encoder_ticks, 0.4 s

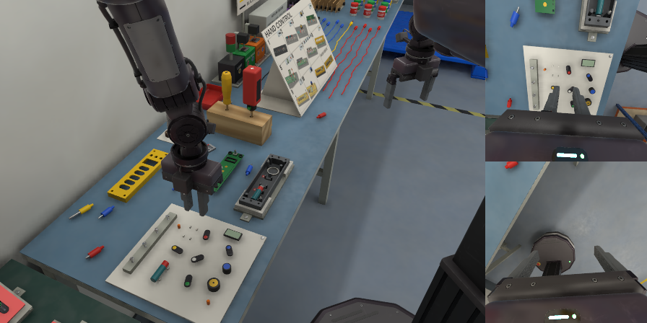R joints -9 0 -5 102 -6 -93 11, 403 -186 937, 0 0 -100, 0 -100 0, 110. L joints 52 88 -110 104 -32 -13 54, 232 455 901, 0 0 -100, -70 -71 0, 26. Torso joints 944. Base. Camera -353 550 1493, 74 -25 -63, -33 -94 -1
1945,2052,1995,3212,1974,987,2174,110,2634,3055,797,3229,1678,1901,2661,26,944,0,0,2048

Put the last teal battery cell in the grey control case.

1946,2052,1995,3210,1974,987,2174,110,2577,3092,771,3112,1770,2022,2565,26,944,0,0,2048
